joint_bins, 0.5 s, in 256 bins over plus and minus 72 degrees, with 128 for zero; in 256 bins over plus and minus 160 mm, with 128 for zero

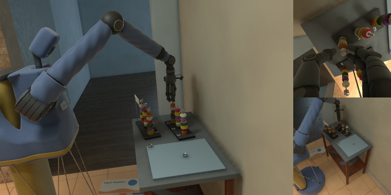R joints 133 -15 -144 79 -28 50 -51, 821 214 201, 1 -1 -100, -42 -91 1, 30, tips 0 -27 177, 15 26 178, -15 26 178. Torso joints 614. Base. Camera 556 -1371 736, 5 95 -31, 99 -8 -9

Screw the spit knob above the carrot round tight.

131 126 123 130 138 129 43 50 128 128 128 128 128 128 128 128 128 127 128 128 128
